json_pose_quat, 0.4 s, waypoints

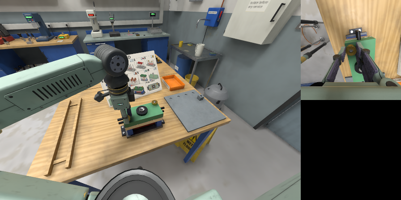R 524 -19 146, 0 0 -100, 99 -17 0, 28. Base. Camera 234 -28 495, 69 -24 -68, -33 -94 0
{"arm": {"position": [0.524, -0.019, 0.146], "rotation": [0.002, 0.764, 0.645, 0.001], "gripper": 0.028}, "base": [0.000, 0.000, 0.000]}

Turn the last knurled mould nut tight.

{"arm": {"position": [0.525, -0.019, 0.146], "rotation": [0.001, 0.972, 0.233, 0.000], "gripper": 0.022}}
